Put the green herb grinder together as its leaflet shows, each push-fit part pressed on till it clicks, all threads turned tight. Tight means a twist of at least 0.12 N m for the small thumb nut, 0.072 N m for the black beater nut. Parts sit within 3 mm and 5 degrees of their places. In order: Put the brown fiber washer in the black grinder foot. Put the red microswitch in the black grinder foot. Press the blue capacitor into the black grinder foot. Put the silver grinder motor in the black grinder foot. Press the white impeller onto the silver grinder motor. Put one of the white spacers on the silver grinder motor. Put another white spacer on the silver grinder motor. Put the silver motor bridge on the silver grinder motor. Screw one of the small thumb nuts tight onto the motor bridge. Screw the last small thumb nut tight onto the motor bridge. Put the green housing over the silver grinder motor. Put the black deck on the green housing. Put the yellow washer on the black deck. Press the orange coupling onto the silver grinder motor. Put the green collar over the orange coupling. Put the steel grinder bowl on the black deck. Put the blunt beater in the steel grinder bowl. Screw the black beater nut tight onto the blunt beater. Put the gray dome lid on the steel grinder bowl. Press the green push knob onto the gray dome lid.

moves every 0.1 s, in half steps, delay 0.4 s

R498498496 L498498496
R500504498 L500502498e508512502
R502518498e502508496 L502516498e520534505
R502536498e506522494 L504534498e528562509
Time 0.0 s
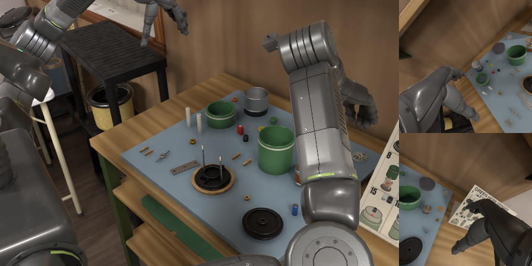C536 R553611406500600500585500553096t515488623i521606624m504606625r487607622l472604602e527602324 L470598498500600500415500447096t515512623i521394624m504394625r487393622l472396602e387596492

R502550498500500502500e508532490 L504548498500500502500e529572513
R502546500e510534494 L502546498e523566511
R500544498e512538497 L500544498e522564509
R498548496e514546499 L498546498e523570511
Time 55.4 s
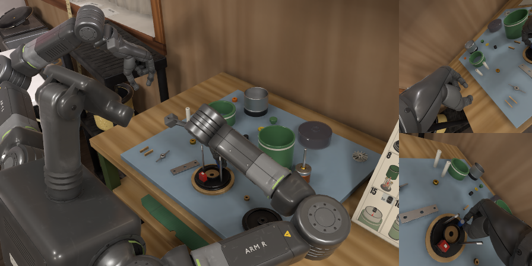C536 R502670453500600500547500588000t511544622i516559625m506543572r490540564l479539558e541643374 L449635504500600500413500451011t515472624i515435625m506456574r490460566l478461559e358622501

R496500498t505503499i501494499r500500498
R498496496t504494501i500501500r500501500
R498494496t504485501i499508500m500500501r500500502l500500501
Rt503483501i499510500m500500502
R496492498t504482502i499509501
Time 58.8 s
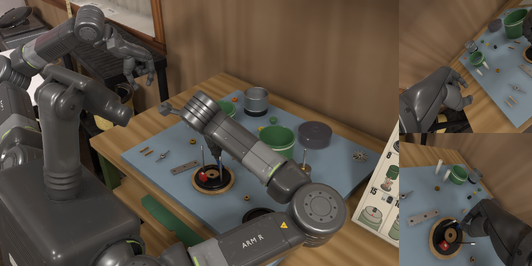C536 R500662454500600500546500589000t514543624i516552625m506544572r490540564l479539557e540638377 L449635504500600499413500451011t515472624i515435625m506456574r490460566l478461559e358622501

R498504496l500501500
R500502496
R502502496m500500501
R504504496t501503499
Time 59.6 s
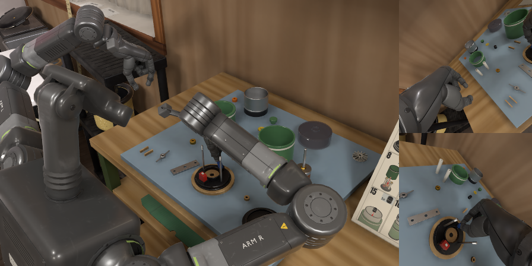C536 R499662454500600500546500589000t515542624i517553626m506544568r490541560l479540554e540638377 L449635504500600499413500451011t515472624i515435625m506456574r490460566l478461559e358622501

hold
Rt501507497i501495498r500500501l500500501
Rm500500501r500500502
Ri501494498m500500502l500499502
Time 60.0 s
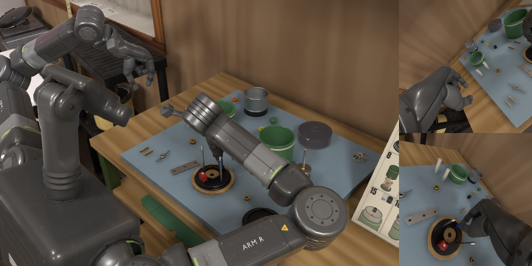C536 R501663454500600500546500589000t515541624i517553625m506544568r490541560l479540554e541639375 L449635504500600499413500451011t515472624i515435625m506456574r490460566l478461559e358622501

Rt501507498r500500502
Rm500500502
hold
Rt501508498i501493498
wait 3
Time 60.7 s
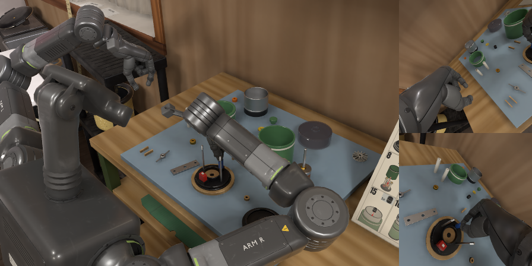C536 R501663454500600500546500589000t515542624i517552625m506544571r490541563l478539557e541639375 L449635504500600499413500451011t515472624i515435625m506456574r490460566l478461559e358622501

R500506496
hold
R500510496
R500512496
R498516496
R498518496
R498520494
R498520494
R498524492t501509497i501491496
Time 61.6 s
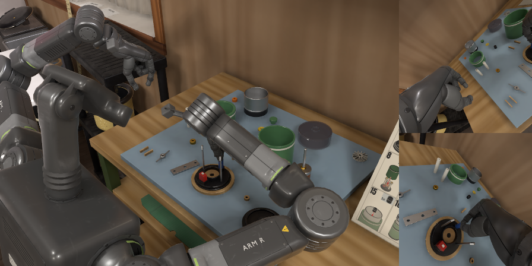C536 R501663454500600501546499589000t515542624i517552626m506544571r490541563l478539557e541639375 L449635504500600499413500451011t515472624i515435625m506456574r490460566l478461559e358622501

R500526494t501510497i501490496
R500528494t502511496i502489495m500500499
R500530492t502511496i502487495r500500499
Rt502513495i502486495
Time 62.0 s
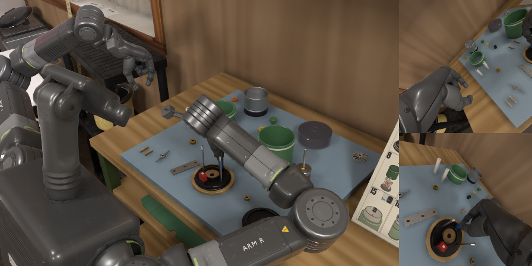C536 R501663454500600501546498589000t514543624i517553626m506544571r490541563l478539557e541640375 L449635504500600499413500451011t515472624i515435625m506456574r490460566l478461559e358622501

Rt502514495i502485495
R502500498500500500500t503515494i503484494m500500499l501500499
R500500496498500500500t503516494i503484493
hold
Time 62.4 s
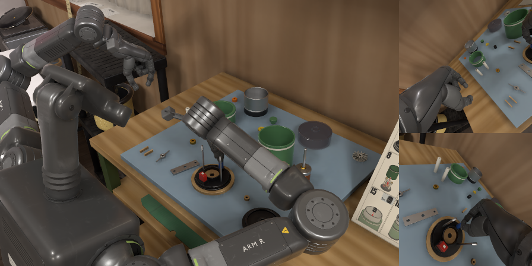C536 R501664454501600502546498589000t514543624i516553625m506544570r490541563l478539557e541640375 L449635504500600499413500451011t515472624i515435625m506456574r490460566l478461559e358622501

Rr499500499
Rt502511496i502490496
Rt502507498i501493498r499500500
Rm500500501r500500501l500500501
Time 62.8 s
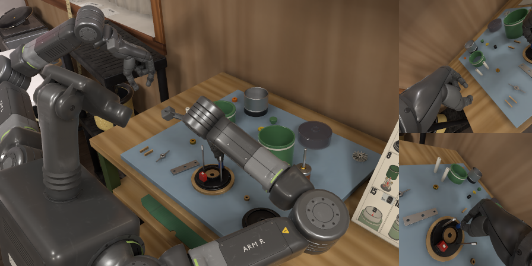C536 R501664454501600502546498589000t514543624i517552625m506544569r491541562l479539556e541640375 L449636505500600499413500451011t515472624i515435625m506456574r490460566l478461559e358622501

R500500496498500502500t501504498i500496498m500500502r500500502
R500498496t501497499i499502499m500500503l500500502
R500498496498500500500t501492500i499507500m500500504r500500502
Rt501492500i499507500m500500502r500500502l500500502
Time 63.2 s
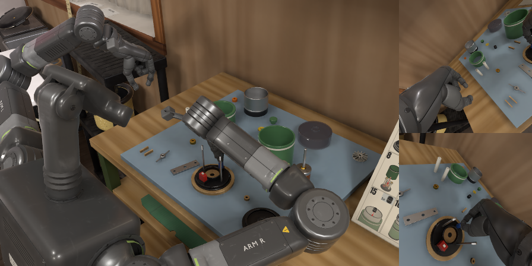C536 R501664454501600501546499589000t514543624i517553626m506544569r490541562l479539556e541640375 L449635504500600500413500451011t515472624i515435625m506456574r490460566l478461559e358622501

R500490498m500500502r500500502
R500482498
R498482498r500499501l501500501
hold
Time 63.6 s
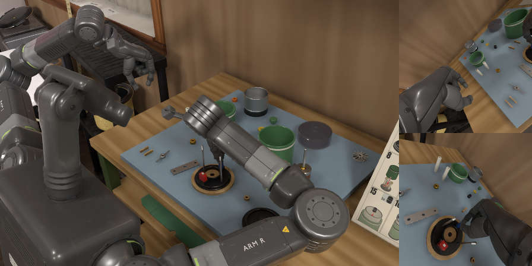C536 R501664454500600500546500589000t515539624i516555625m506544573r490541564l478539558e541640375 L449635505500600499413500451011t515472624i515435625m506456574r490460566l478461559e358622501

hold
hold
hold
hold
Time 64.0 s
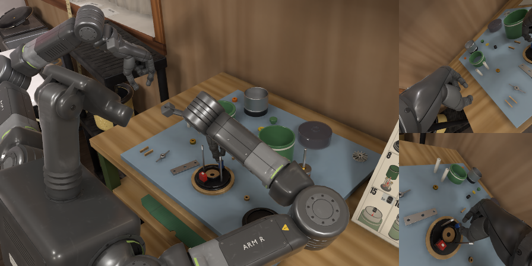C536 R501662453500600500546500589003t515534624i516560625m506544575r490540566l479539559e540638376 L449635504500600500413500451011t515472624i515435625m506456574r490460566l478461559e358622501

Rt500496502i500506502m500499503
Rt499483503i500520503m499502519
Rt500468501i503533501m498523540
Rt500462498i507536497m499548544
Rt501471496i506525496m500550528
Ri505513497m502536508
Rm502520500
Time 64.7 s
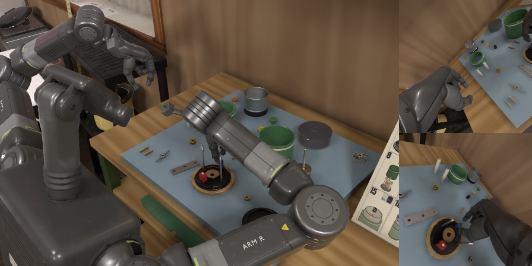C536 R501662454500600500546500589013t515528626i515568628m506543582r490540566l479539560e540638376 L449635504500600499413500451011t515472624i515435625m506456574r490460566l478461559e358622501

hold
hold
hold
hold
